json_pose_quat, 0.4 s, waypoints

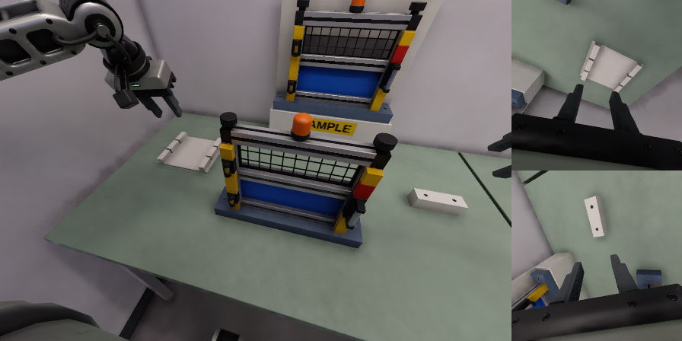R 488 -341 246, 40 0 -91, -91 1 -40, 43. L 487 340 246, 41 0 -91, -17 98 -7, 42. Base. Head 15 45. Camera 119 21 481, 68 18 -71, 26 -97 0
{"right": {"position": [0.488, -0.341, 0.246], "rotation": [0.146, -0.690, 0.694, -0.146], "gripper": 0.043}, "left": {"position": [0.487, 0.340, 0.246], "rotation": [0.207, -0.091, 0.974, -0.019], "gripper": 0.042}, "base": [0.000, 0.000, 0.000], "head": [0.260, 0.785]}

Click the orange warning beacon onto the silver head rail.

{"done": true}
